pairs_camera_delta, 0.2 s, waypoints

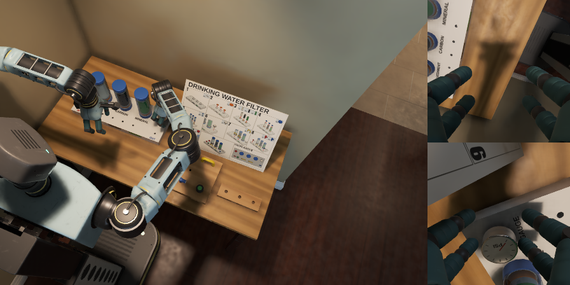R -210 -107 1420, -8 41 91, -66 66 -36, 48, tips 19 -32 131, 19 32 131, -19 30 130, -19 -32 131. L -393 -72 1115, -7 42 91, -4 91 -42, 56, tips 19 36 130, 19 -36 131, -19 -36 131, -19 36 131. Base. Camera 1322, 8 -41 -91

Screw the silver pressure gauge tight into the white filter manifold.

R: position x=+4 y=-4 z=+3 rotation rx=+1.8 ry=-8.4 rz=-19.4 grip=+1 thumb thumb_x=+0 thumb_y=+0 thumb_z=+0 index index_x=+0 index_y=+0 index_z=+0 middle middle_x=+0 middle_y=+1 middle_z=+0 ring ring_x=+0 ring_y=+0 ring_z=+0 | L: position x=+0 y=+0 z=+0 grip=+1 thumb thumb_x=+0 thumb_y=+1 thumb_z=+0 index index_x=+0 index_y=-1 index_z=+0 middle middle_x=+0 middle_y=+0 middle_z=+0 ring ring_x=+0 ring_y=+0 ring_z=+0 | base forward=+0 left=+0 turn_left=+0.0
